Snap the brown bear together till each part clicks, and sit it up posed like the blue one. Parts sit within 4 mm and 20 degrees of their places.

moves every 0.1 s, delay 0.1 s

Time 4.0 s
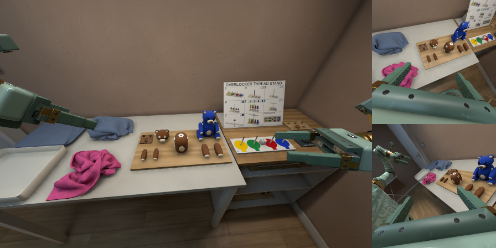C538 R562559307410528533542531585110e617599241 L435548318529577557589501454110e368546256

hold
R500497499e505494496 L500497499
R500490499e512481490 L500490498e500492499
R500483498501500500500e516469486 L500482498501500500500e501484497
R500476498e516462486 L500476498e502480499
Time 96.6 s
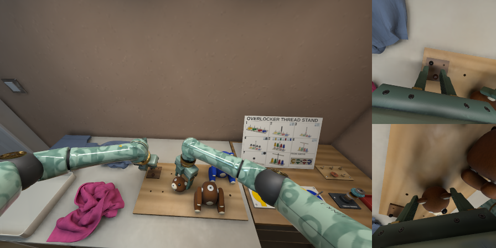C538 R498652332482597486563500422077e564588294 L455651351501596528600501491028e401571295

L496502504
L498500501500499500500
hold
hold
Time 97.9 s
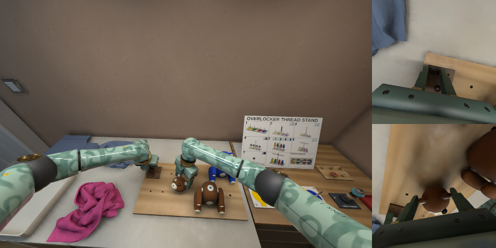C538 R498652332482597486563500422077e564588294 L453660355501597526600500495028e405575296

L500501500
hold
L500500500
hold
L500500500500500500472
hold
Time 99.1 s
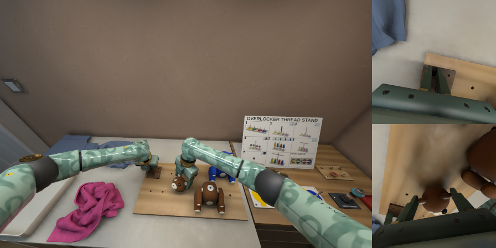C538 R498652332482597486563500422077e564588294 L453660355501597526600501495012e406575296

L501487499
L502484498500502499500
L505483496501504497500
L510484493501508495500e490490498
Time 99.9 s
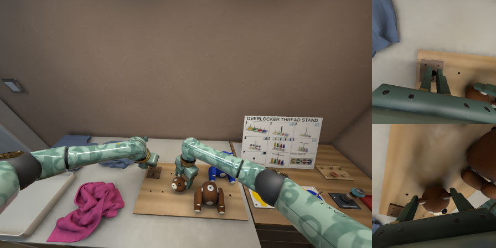C538 R498652332482597486563500422077e564588294 L459649351514595527597492479012e399570294

L521487484503517490500
L521488484503517490500
L521489483503517490500
L521490483502517490500
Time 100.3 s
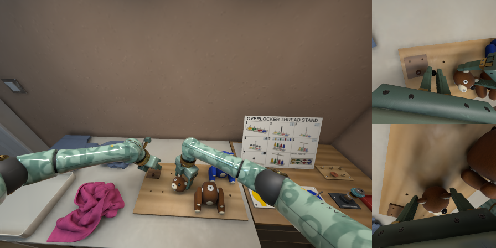C538 R498652332482597486563500422077e564588294 L468644344533591525587481455012e395570291

L520491484502516491500
L520493483503517491500
L520494483503517490500
L518495484503515491500
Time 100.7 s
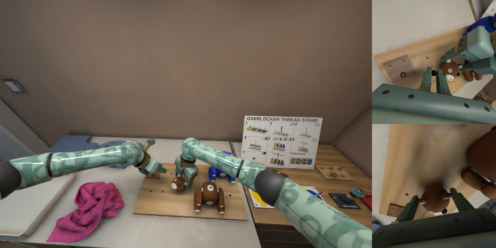C538 R498652332482597486563500422077e564588294 L477640337551584518570472434012e393571289

L516495486502513492500
L514497488501510494500e502514494
L509498492501507496500e502521489
L504499496501504498500e501517491
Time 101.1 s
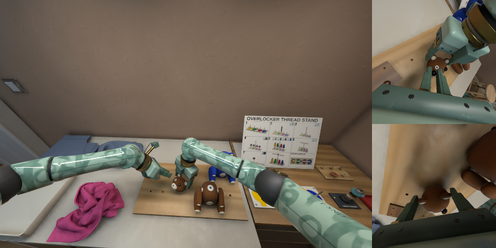C538 R498652332482597486563500422077e564588294 L484639331563577510553467422012e393574287

hold
hold
hold
hold
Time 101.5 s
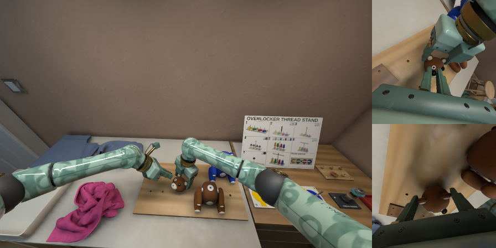C538 R498652331482597486563500422077e564588293 L485638330564576508549467420012e393578285

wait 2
L502501500
L504503500499500501500
L507506500498500502500
L508508500498500502500
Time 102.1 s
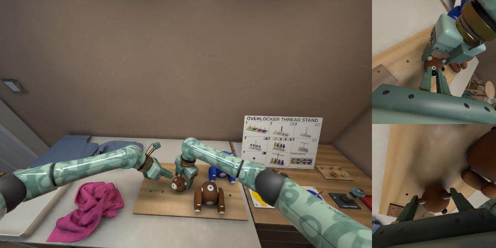C538 R498652331482597486563500422077e564588294 L486639331564576508550467420012e394579285

L509509500499500502500
L507510500
L506508499
L504507499
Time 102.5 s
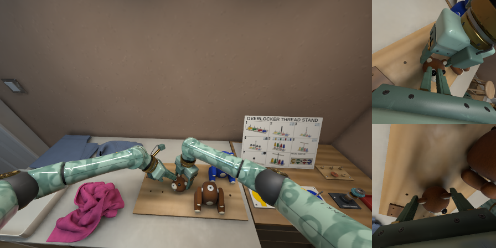C538 R498652331482597486563500422077e564588294 L489643331562578506550466421012e398581288

L502504499
L501502499
L501501499
hold
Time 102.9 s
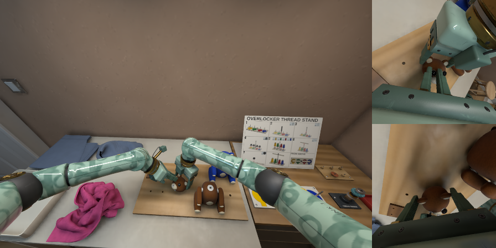C538 R498652331482597486563500422077e564588294 L490645331562578506551466421012e399582288

hold
hold
L501501499
L502503499
L503506499
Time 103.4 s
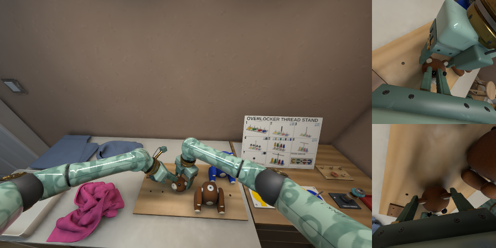C538 R498652331482597486563500422077e564588294 L490646330562578506551466421012e400582288

L503507499
L504509498
L504510498
L504511498499500501500
